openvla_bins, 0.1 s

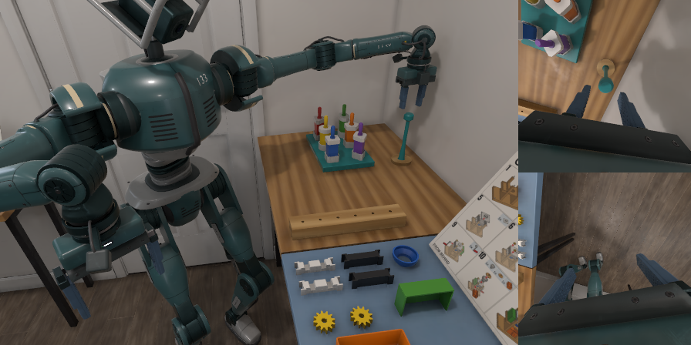R -214 179 526, 8 84 53, -77 39 -51, 110. L 506 -230 1114, 6 84 53, 97 -18 17, 50. Base. Camera 660, -7 -84 -53

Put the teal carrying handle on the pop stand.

128 128 128 128 128 128 255 128 129 129 128 128 128 116 128 128 128
